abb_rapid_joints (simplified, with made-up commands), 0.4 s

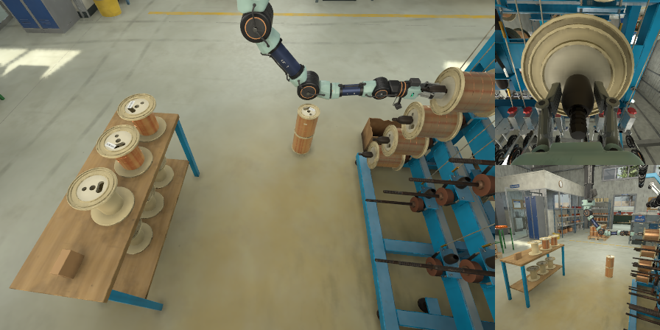R joints -59 34 64 4 -8 -7, 395 656 304, 51 86 0, -86 51 -5, 53. Torso joints 184. Base. Camera 859 -393 1020, -53 19 -82, 40 91 -5
MoveAbsJ [-58.8,33.7,63.7,3.9,-7.5,-6.8], v10, fine, tool0;
g_MoveTo 53.4;
Set_torso [184.4];
Set_base [0.0,0.0,0.0];

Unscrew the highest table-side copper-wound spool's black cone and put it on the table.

MoveAbsJ [-59.0,33.7,63.7,-0.7,-7.5,49.5], v50, fine, tool0;
